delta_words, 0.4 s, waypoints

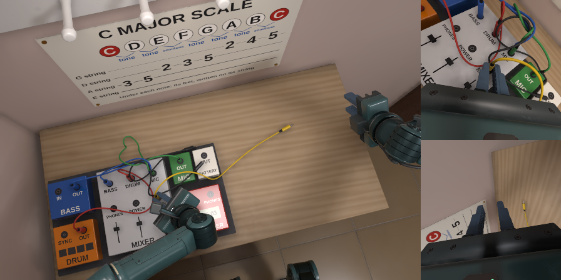R 330 807 321, -17 71 68, 28 70 -66, 26. L -148 946 107, -57 71 41, 58 -1 82, 9. Base. Camera 1039, -1 96 27, 100 1 0

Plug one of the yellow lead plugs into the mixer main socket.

R right 0 L down 10 tipnear 1 tipright 1 close 9 B500500500
